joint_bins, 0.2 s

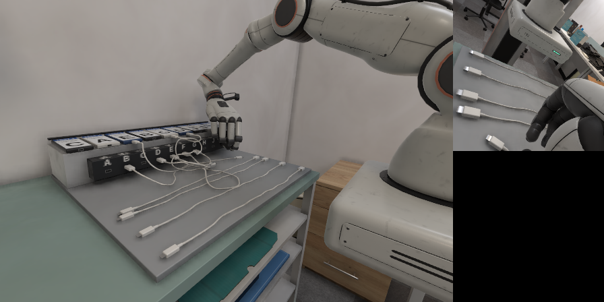R joints 12 61 56 -41 136 141, 598 -101 44, -12 6 -99, -90 42 13, 3, tips 25 49 155, 25 85 157, 9 62 105, -14 57 94, -30 55 84. Torso joints 507. Base. Camera 123 486 254, 62 -74 -27, -76 -65 5

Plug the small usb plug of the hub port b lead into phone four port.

129 130 129 130 123 130 7 128 128 128 128 128 128 128 128 128 128 128 128 128 128 128 128 128 128 128
